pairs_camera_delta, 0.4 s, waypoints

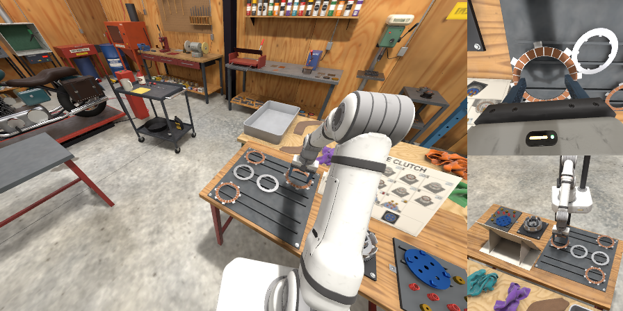R 337 111 804, 0 74 68, -90 -30 33, 80. Base. Camera 1584, 0 -74 -68

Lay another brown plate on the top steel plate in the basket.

position x=+38 y=+42 z=-81 rotation rx=-0.5 ry=+2.3 rz=+2.1 grip=+3 | base forward=+0 left=+0 turn_left=+0.0
